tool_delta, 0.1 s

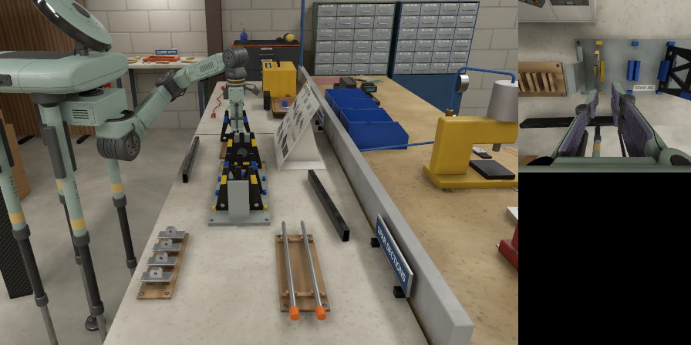R -85 445 1419, 0 100 -1, 1 -1 -100, 22. Base. Camera 643, 0 41 91, 100 1 0

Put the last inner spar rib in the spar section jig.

R496444499501500500500
